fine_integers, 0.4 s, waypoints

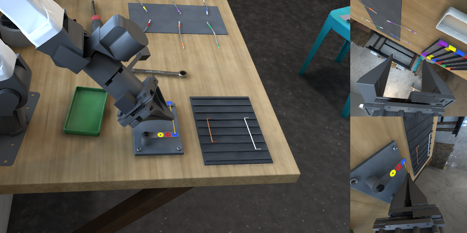R 370 -267 38, 77 -22 -60, 63 11 76, 1. L 297 306 121, 72 -11 -68, -16 94 -31, 75. Camera 327 -834 600, 7 71 -70, 99 2 12
37037,-26705,3772,16075,16121,5452,52,29666,30627,12135,-3466,23162,-2955,7500

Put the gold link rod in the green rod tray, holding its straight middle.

37057,-26699,4482,16102,16158,5411,0,29667,30626,12134,-3466,23162,-2955,7500
